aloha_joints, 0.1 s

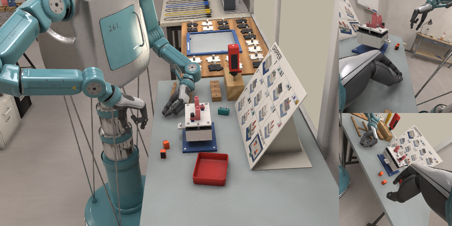R joints 16 75 -42 127 68 -41 -12, 332 -251 952, 0 0 -100, 57 82 0, 18, tips 15 24 125, 15 70 126, 6 43 74. L joints -7 18 -18 88 84 -63 -29, 243 54 819, -51 -67 -54, -80 61 -1, 1, tips 16 -35 124, 16 -60 126, 7 -44 69. Torso joints 411. Base. Camera 1004 -1034 1599, -49 71 -51, 85 52 -9
[-0.122, 0.315, -0.323, 1.537, 1.463, -1.095, -0.505, 0.01, 0.016, -0.035, 0.124, 0.016, -0.060, 0.126, 0.007, -0.044, 0.069, 0.287, 1.305, -0.731, 2.212, 1.186, -0.718, -0.205, 0.18, 0.015, 0.024, 0.125, 0.015, 0.070, 0.126, 0.006, 0.043, 0.074, 0.411, 0.000, 0.000, 0.000]

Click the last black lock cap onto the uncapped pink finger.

[-0.115, 0.309, -0.324, 1.511, 1.468, -1.095, -0.523, 0.00, 0.016, -0.039, 0.124, 0.016, -0.056, 0.125, 0.007, -0.044, 0.070, 0.287, 1.305, -0.731, 2.212, 1.186, -0.718, -0.205, 0.19, 0.015, 0.024, 0.125, 0.015, 0.070, 0.126, 0.006, 0.043, 0.074, 0.411, 0.000, 0.000, 0.000]
